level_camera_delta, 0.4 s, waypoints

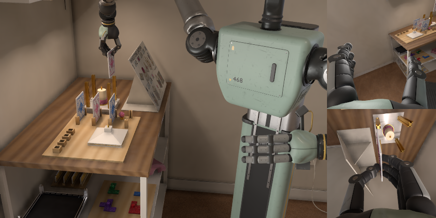R -244 421 1617, -2 95 31, -99 -5 9, 0, tips 0 -11 145, 23 7 146, 0 7 146, -23 6 147. L 226 418 739, -94 17 30, 35 35 87, 126, tips 0 76 145, 23 -74 147, 0 -74 147, -23 -74 147. Base. Camera 1536, 1 40 92, 100 -2 0

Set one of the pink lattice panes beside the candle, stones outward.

R500516507502500503500t500512494i500493497m500495498r500492496 L499500500 B500500500
